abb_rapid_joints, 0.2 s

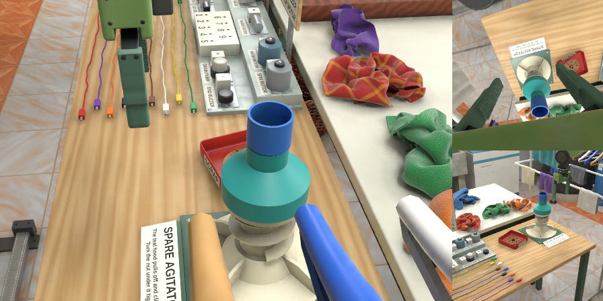R joints 4 17 109 0 55 27, 703 -41 350, 0 0 -100, 50 86 0, 104. Torso joints 530. Camera 480 -495 665, 47 61 -64, 79 -61 1
MoveAbsJ [3.7,16.6,108.6,0.2,54.6,26.5], vmax, fine, tool0;
g_MoveTo 103.5;
Set_torso [530.4];

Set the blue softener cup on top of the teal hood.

MoveAbsJ [3.6,16.5,108.8,0.3,54.8,26.6], vmax, fine, tool0;
